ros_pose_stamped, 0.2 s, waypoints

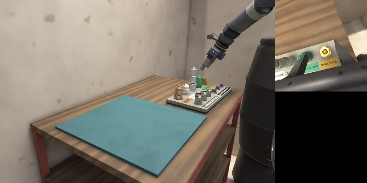R 530 -462 946, 50 -3 -87, -6 -100 0, 70. Base. Camera 204 628 1168, 55 -77 -32, -81 -59 0
pose: {position: {x: 0.5303, y: -0.4623, z: 0.9459}, orientation: {x: 0.966, y: -0.028, z: 0.258, w: 0.006}}
gripper: {position: 0.0699}
base: {forward: 0.0000, left: 0.0000, turn_left: 0.000}

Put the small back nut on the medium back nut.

pose: {position: {x: 0.5111, y: -0.4431, z: 0.9850}, orientation: {x: 0.966, y: -0.028, z: 0.257, w: 0.006}}
base: {forward: 0.0000, left: -0.0001, turn_left: 0.000}
